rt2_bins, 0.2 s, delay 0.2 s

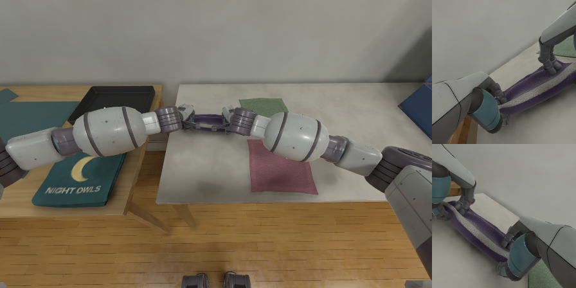R 725 -54 27, 18 4 -98, 98 7 19, 41, tips 21 28 153, 30 89 154, 6 91 154. L 737 129 29, 19 -4 -98, -98 6 -20, 20, tips 23 -44 150, 30 -83 153, 6 -87 153. Base. Head 0 54. Camera 191 0 623, 58 0 -81, 0 -100 0

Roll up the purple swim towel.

0 129 128 127 128 128 128 178 127 124 130 128 130 129 128 127 129 129 128 128 128 128 128 217 127 131 129 128 126 129 128 128 128 128 128 128 128 128
